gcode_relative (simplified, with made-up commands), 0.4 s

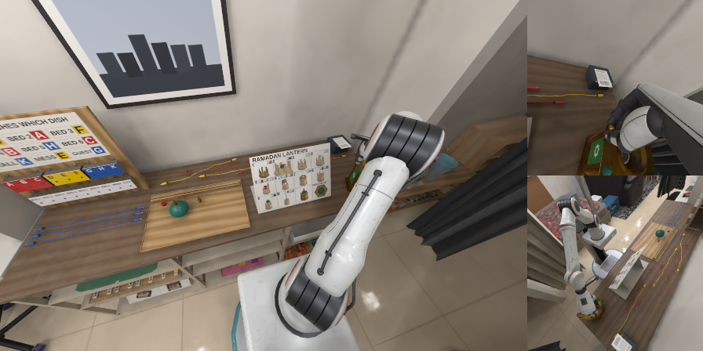R 559 -543 948, 1 0 -100, 76 -65 1, 8, tips 23 50 177, 31 82 178, 8 78 177, -14 59 88, -31 59 79. Base. Head -15 48. Camera 17 133 1597, 65 -17 -74, -26 -97 0

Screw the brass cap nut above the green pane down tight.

G91 G1 X0.0 Y0.0 Z0.0 A0.0 B0.0 C0.0 S9.8
M100 (thumb) 2.0 -19.1 5.8
M100 (index) 1.1 14.4 3.6
M100 (middle) -5.6 7.5 4.0
